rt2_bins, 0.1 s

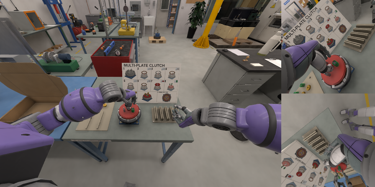R 410 -92 1021, 75 57 -33, -36 -6 -93, 14, tips 14 23 124, 24 50 125, 7 52 125, -10 43 56. L 408 158 995, 0 0 -100, -98 21 0, 33, tips 15 -23 124, 24 -71 125, 6 -71 126, -10 -41 66. Base. Head 14 45. Camera 83 19 1437, 69 17 -70, 24 -97 0

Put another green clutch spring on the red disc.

0 128 128 128 128 128 128 219 128 128 128 128 128 128 128 128 128 128 128 128 132 143 129 128 128 124 167 128 128 128 128 128 128 128 128 128 128 128 128 128 128 128 128 128
